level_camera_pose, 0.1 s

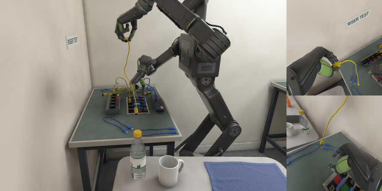R -22 400 1081, 21 94 -28, -81 1 -58, 16, tips 15 25 125, 15 69 126, 6 44 74, -10 40 66, -21 39 60. L -76 61 886, -10 95 28, 99 11 -1, 12, tips 15 -32 124, 25 -59 126, 6 -60 125, -10 -42 56, -22 -42 51. Base. Camera 553, 0 35 94, 100 1 0
R495600520521594472419501442016t500500500i500500500m500500500r500500500l500500500 L481515471490595528599511499012t500500500i500500500m500500500r500500500l500500500 B500500500

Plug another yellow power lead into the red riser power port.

Rm500499499r500500499l500500499 L494515476491595528599510499000t501486496i499507498m500507498l501500500
